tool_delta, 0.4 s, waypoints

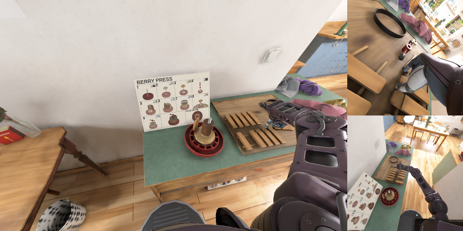R 572 550 419, 0 100 0, 98 0 19, 23, tips 13 15 105, 13 64 106, 6 36 62, -8 34 55, -18 33 50. Base. Camera 1381, 0 74 68, 100 0 0

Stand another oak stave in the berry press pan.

R488500507500500500501t500500500i500500500m500500500r500500500l499500500
